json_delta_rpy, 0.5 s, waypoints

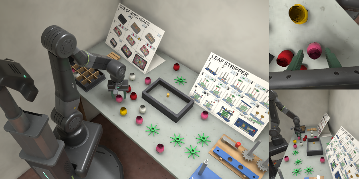R 308 -194 45, 0 0 -100, -26 97 0, 54. Base. Camera -513 -497 1151, 62 16 -77, 25 -97 0

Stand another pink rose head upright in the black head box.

{"arm": {"position": {"x": 0.1, "y": -0.1, "z": -0.4}, "grip": 0.33}}
